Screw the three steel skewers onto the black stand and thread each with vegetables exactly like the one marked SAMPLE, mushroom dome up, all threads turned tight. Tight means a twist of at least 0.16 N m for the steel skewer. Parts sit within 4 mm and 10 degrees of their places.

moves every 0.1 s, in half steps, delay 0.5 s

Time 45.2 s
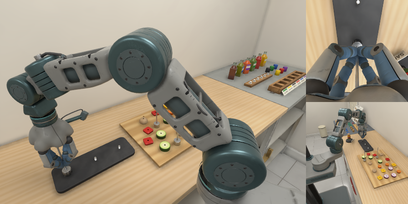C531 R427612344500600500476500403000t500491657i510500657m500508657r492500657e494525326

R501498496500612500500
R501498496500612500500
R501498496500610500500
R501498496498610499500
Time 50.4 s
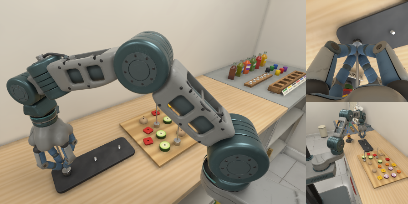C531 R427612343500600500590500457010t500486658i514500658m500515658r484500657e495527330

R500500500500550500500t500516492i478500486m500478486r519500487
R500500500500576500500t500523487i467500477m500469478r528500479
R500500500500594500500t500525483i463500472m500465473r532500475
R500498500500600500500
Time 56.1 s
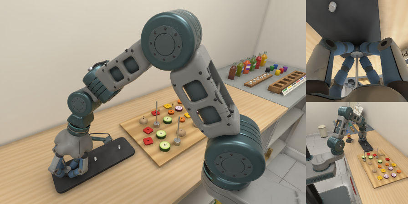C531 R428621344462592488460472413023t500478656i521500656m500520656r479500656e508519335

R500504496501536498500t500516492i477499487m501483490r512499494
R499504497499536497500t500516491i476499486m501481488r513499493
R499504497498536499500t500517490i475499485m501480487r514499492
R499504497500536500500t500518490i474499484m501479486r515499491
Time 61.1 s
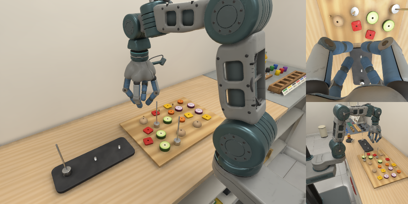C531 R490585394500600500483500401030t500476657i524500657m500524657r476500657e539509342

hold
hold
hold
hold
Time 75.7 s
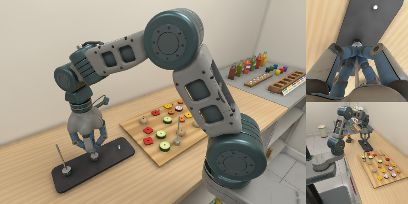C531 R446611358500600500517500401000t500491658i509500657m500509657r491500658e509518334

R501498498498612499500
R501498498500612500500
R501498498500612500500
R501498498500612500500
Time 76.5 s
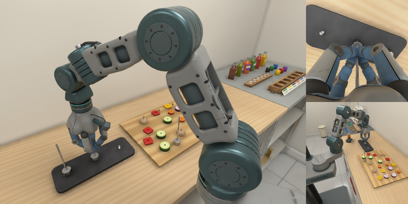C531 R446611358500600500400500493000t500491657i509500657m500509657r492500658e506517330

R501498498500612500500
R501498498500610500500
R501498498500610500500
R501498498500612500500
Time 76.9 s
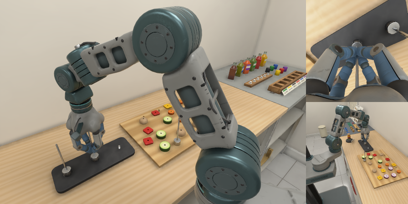C531 R446611358500600500428500569000t500491657i509500657m500509657r492500658e505517327

R501498498500612500500i466499474m499469476r535499473
R500498500502612501500
R500498500502612501500
R501498498500612500500
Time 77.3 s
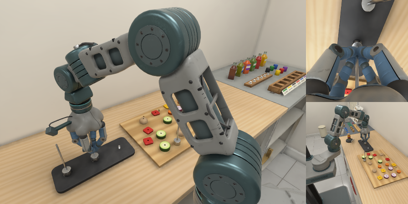C531 R446611358500600500502500600000t500492657i509500657m500509657r492500658e504517325

R500498500500602500500
R500498500500584500500
Rt500512493i482499489m499483490r519499489
R501498498502484501500t500499500i501500500m500499500r501500500
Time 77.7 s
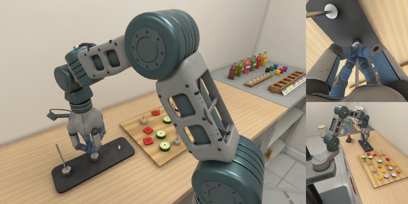C531 R446611358500600500575500566000t500491657i509500657m500509657r492500658e502518322

R501498498502436501500t500498500i502500500m500502500r498500500
R500500500500406500500t500496500i504500500m500504500r496500500
R499500502500392500500t500491499i509500499m500510499r489500499
R500500500500388500500t500490499i510500499m500511499
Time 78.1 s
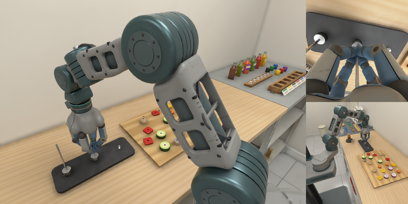C531 R446611358500600500600500497000t500491657i509500657m500509657r492500658e502519321

R502500501500388500500t500494500i506500500m500507500r493500499
R502500501500388500500m500502500
R500500500498388499500i499500500
R500500500498388499500i499500500e502500507
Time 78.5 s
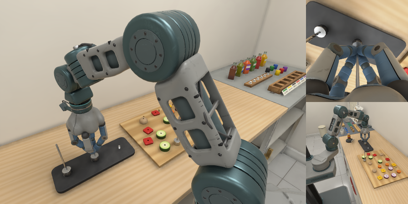C531 R446611358500600500594500533004t500488658i512500658m500511658r489500659e502518321

R500500500500390500500
R500500500500390500500
R502498501500388500500
R501500503500388500500
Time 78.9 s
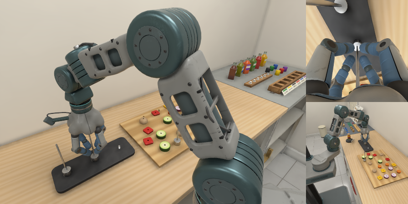C531 R446611358500600500539500592022t500480657i520500657m500520657r480500658e504517324

R500500500500388500500
R500500500500388500500
R500498500500388500500
R500500500500390500500
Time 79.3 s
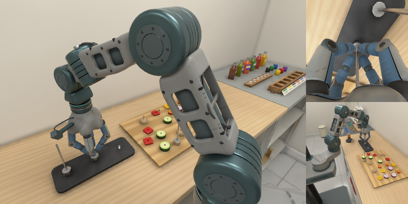C531 R446611357500600500458500591021t500480657i520500657m500520657r480500657e504517325

R500500500500390500500
R500500500500388500500
R500500500500388500500
R500500500500388500500
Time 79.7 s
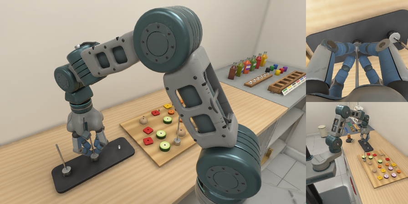C531 R446611358500600500405500530021t500480657i520500657m500520657r480500657e506517328

R500500500500388500500
R500500500500390500500
R500500500500390500500
R500500500500388500500
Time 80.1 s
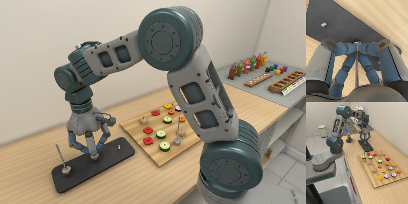C531 R446611358500600500414500449021t500480657i520500657m500520657r480500657e507517331

R500498500500388500500
R500498500500388500500
R502500501500398500500t500505500i495500500m500495500r505500500
R502500501499416502500
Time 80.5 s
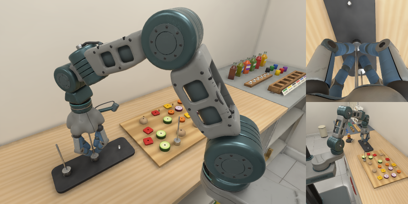C531 R446611358500600500479500402021t500480657i520500657m500520657r480500657e508518334

R500500500499444502500t500505500i495500500m500495500r505500500
R500500500500476500500t500505500i495500500m500495500r505500500
R500500500500494500500t500505500i495500500m500495500r505500500
Rt500505500i495500500m500495500r505500500
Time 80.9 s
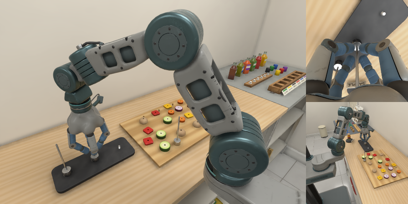C531 R446611358501600500559500419021t500480657i519500657m500520657r480500657e509519336

Rt500506500i495500500m500495500r505500500
R500500500500516500500t500502499i494500499m500494499r506500499
R500500500500542500500t500505497i493500496m500493496r507500496
R501500498500570500500t500514492i481500488m500481488r519500488
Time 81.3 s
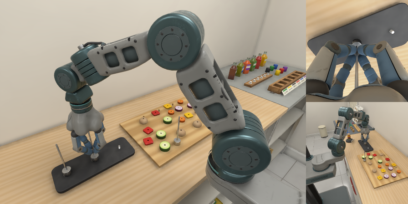C531 R446611358500600500587500451009t500486658i514500657m500514657r485500657e510519337

R500500500500594500500t500522486i470500477m500470478r530500478
R500500500500608500500t500524484i467500474m500468475r533500475
R501498498500612500500m500468475
R501498498500612500500t500522485r532500476
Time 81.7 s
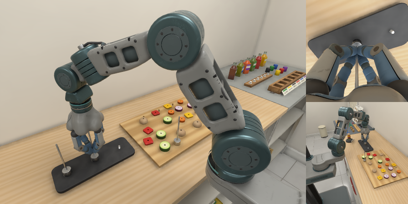C531 R446611358500600500585500448002t500490659i511500659m500511659r489500659e510519337

R501498498500612500500
R501498498500612500500
R500498500498612499500
R500498500498612499500
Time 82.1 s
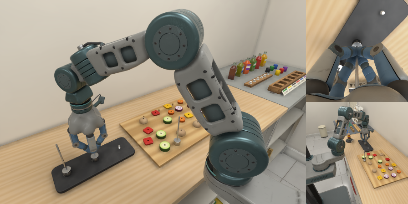C531 R446611358500600500537500407000t500491657i509500657m500509657r491500657e509518335

R500498500501612498500e490498481
R501498498501612498500
R501498498500612500500
R500498500500610500500
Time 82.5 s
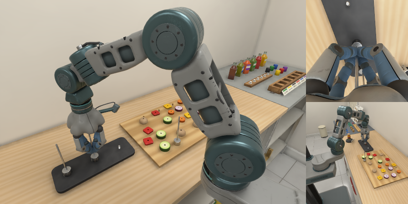C531 R446611358499600500456500410000t500491657i508500657m500509657r491500657e508517333

R501498498500610500500
R501498498500612500500
R500498500500612500500
R500498500500612500500
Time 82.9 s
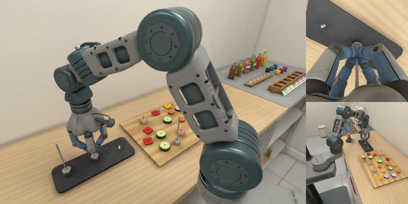C531 R446612358500600500404500473000t500491657i508500657m500509657r491500657e506517330

R501498498500612500500
R501498498500612500500
R501498498500612500500
R501498498500612500500
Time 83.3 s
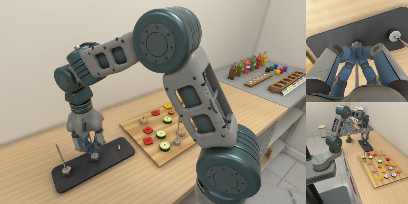C531 R446612358500600500415500552000t500492657i508500657m500509657r491500657e505517328

R501498498500612500500
R501498498500612500500
R501498498502610501500
R501498498502610501500
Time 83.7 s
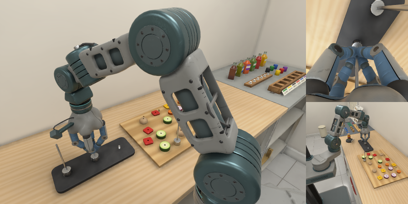C531 R446612358500600500482500598000t500492657i508500657m500509657r491500657e504517325

R501498498500612500500
R501498498500602500500
R501498498500584500500
Rt500511493i482500489m500483489r517500489
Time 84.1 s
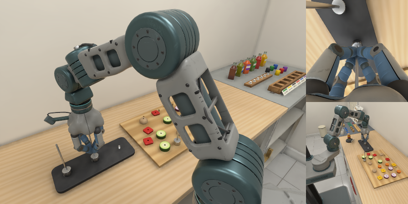C531 R446612358500600500561500579000t500492657i509500657m500509657r491500657e503518323

R501498498500484500500t500501500i501500500m500501500r500500499
R501498498500436500500t500498500i502500500m500502500r498500500
R501498498500406500500t500496500i504500500m500504500r496500500
R500500500500392500500t500491499i508500499m500508499r491500500
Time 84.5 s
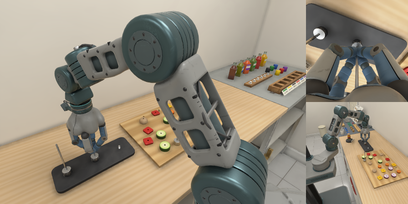C531 R446612358500600500599500512000t500492657i509500657m500509657r491500657e502518321

R500500500500388500500t500491499i509500499m500509499
R501500503500388500500t500494500i507500500m500506500
R501500503500388500500i503500501
R500500500500388500500t500500501
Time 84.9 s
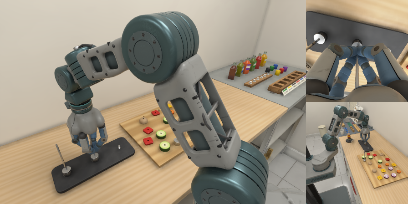C531 R446611358500600500599500514002t500490658i511500658m500511658r490500657e502518321

R500500500500388500500i499500500
R500500500498388499500
R502500501498388499500e502500507
R500500500500388500500
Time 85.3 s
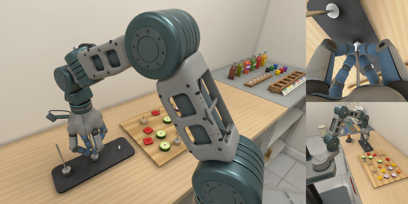C531 R446611358500600500557500582019t500481657i519500657m500519657r482500657e503518323

R501498498500388500500
R502498501500390500500
R501500503500390500500
R498500499500388500500
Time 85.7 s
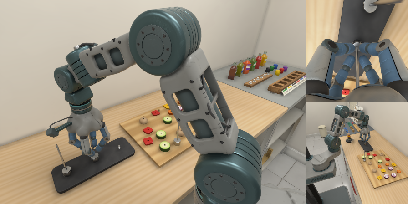C531 R446612358500600500478500597020t500481658i520500658m500519657r481500657e504517326

R498500499500388500500
R500500500500388500500
R502500501500388500500
R500500500500390500500
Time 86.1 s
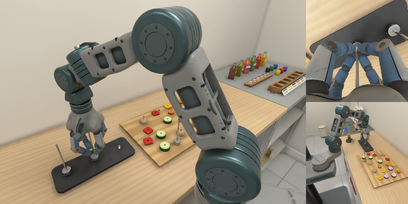C531 R446611358500600500413500549020t500481658i520500657m500519657r481500657e505517327

R500500500500390500500
R500500500500388500500
R502500501500388500500
R500500500500388500500
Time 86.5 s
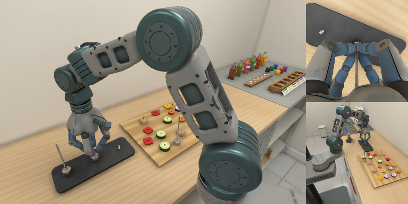C531 R446611358500600500405500468020t500481658i520500657m500519657r481500657e506517330

R500498500500388500500
R500498500500388500500
R500500500500390500500
R500500500500400500500t500505500i495500500m500496500r504500500
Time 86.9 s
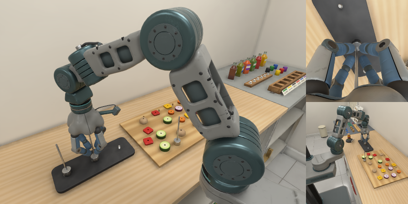C531 R446611358500600500460500409020t500481658i520500657m500519657r481500657e508518333

R500500500500416500500
R500500500499442502500t500505500i495500500m500496500r504500500
R500500500499474502500t500505500i495500500m500496500r504500500
Rt500505500i495500500m500496500r504500500
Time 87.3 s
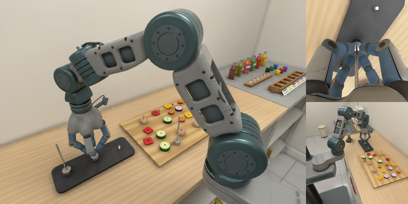C531 R446611358500600500541500409020t500481658i520500657m500519657r481500657e509518335

Rt500505500i495500500m500496500r504500500
Rt500506500i495500500m500495500r505500500
R502500501500516500500t500501499i499500499m500495500r505500500
R502500501500542500500m500494500r506500500
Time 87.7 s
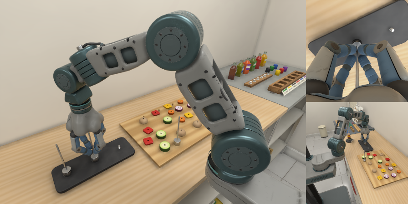C531 R446611358500600500586500449012t500485658i515500657m500516657r484500657e510519336

R501500498500570500500t500502498i497500499r505500499
R500500500500594500500t500513494i484500492m500487492r514500491
R500500500500608500500t500521489i472500483m500475482r525500482
R500500500500612500500t500526483i465500473m500467473r533500473
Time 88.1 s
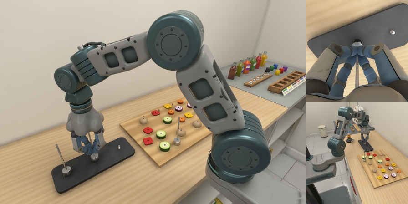C531 R446611358500600500587500451004t500489659i511500658m500513658r487500658e510519337

R500500500500612500500i466500474r532500475
R501498498498612499500
R501498498498612499500
R501498498500610500500m500468475
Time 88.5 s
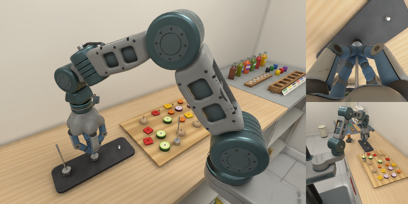C531 R446611358500600500555500417001t500490658i510500658m500509659r491500658e509518336

R501498498501610498500
R501498498500612500500
R501498498500612500500
R501498498500612500500e492498482
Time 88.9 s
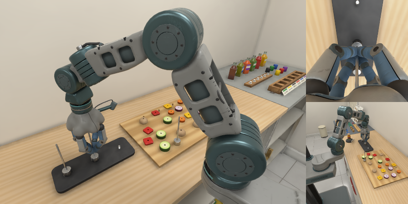C531 R446612358500600500475500403000t500491657i509500657m500508657r492500657e508518334

R501498498500612500500
R501498498500612500500
R501498498500612500500
R501498498500612500500
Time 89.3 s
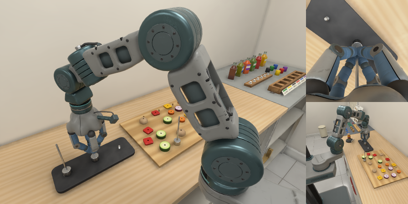C531 R446612358500600500412500453000t500491657i509500657m500509657r492500657e507517331

R501498498500612500500
R501498498500610500500
R501498498500610500500
R501498498500612500500
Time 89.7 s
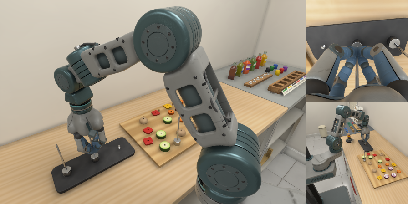C531 R446612358500600500406500534000t500492657i509500657m500509657r492500657e505517328

R501498498500612500500
R501498498500612500500
R501498498502612501500
R501498498502612501500m501468474r531500476
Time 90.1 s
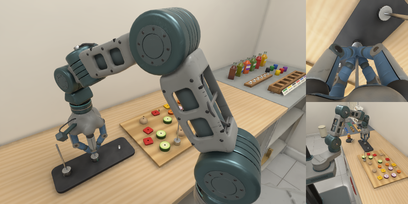C531 R446612358500600500462500592000t500492657i509500657m500509657r492500657e504517326

R500498500500612500500
R500498500500612500500
R500498500500602500500
R501498498500584500500
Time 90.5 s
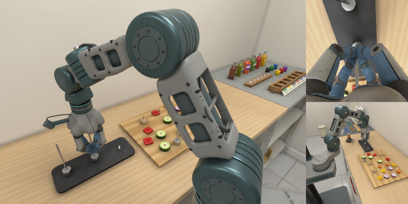C531 R446612358500600500543500590000t500492657i509500657m500509657r492500657e503518324

Rt500513493i482500489m500482489r517500490
R501498498500484500500t500501500i499500500m500500501r499500500
R500498500500436500500t500498500i502500500m500502500r498500500
R500500500500404500500t500496499i504500499m500504499r496500499
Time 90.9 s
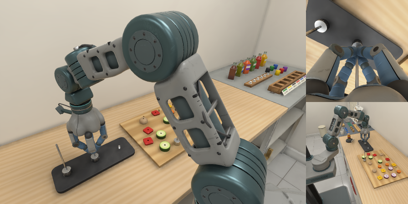C531 R446612358500600500596500529000t500492657i509500657m500509657r492500657e502518321

R500500500500390500500t500490499i509500499m500509499r491500499
R500500500500388500500t500490499i510500499m500510499r491500500
R502500501500390500500t500494500i506500500m500506500
R502500501500388500500
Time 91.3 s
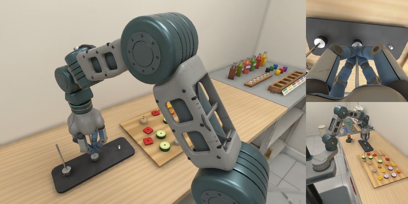C531 R446612358500600500600500499000t500491658i510500658m500510658r491500657e502519321

R502500501500388500500r499500500
R500500500500388500500
R500500500498388499500
R500500500498388499500
